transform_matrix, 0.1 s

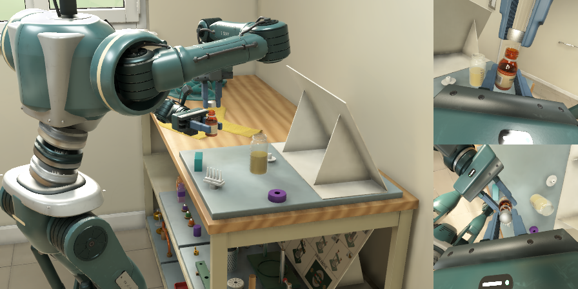R 425 -60 223, 0 -1 -100, 89 -46 0, 25. L 423 -67 153, 0 -100 0, -100 0 1, 35. Base. Camera -643 -1168 692, 65 67 -36, 72 -70 1
right matrix: 0.464 0.886 -0.001 0.425 0.886 -0.464 -0.012 -0.060 -0.011 0.004 -1.000 0.223; gripper: 0.025
left matrix: 0.015 -1.000 0.002 0.423 0.004 -0.002 -1.000 -0.067 1.000 0.015 0.004 0.153; gripper: 0.035
base: 0.000 0.000 0.000

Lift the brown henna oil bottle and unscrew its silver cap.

right matrix: 0.466 0.885 -0.001 0.425 0.885 -0.466 -0.011 -0.060 -0.011 0.004 -1.000 0.238; gripper: 0.019
left matrix: 0.129 -0.992 0.001 0.422 -0.019 -0.004 -1.000 -0.072 0.991 0.129 -0.019 0.154; gripper: 0.028
